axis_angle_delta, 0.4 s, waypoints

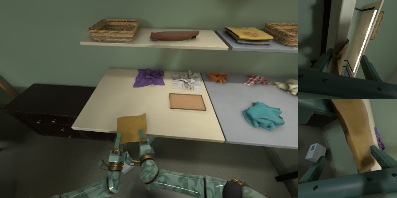R 417 83 778, 86 36 -37, 40 -1 92, 110. L 408 185 820, 96 1 28, -28 0 96, 68. Base. Head 6 46. Camera 135 8 1409, 69 7 -72, 10 -99 0

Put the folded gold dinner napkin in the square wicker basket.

right position: 0.0 0.0 -0.2; rotation: 0.02 1.00 0.00 1.0
left position: -0.2 0.0 0.0; rotation: 0.32 -0.94 0.09 0.2; gripper: 6.1
base: -0.1 0.0 0.0
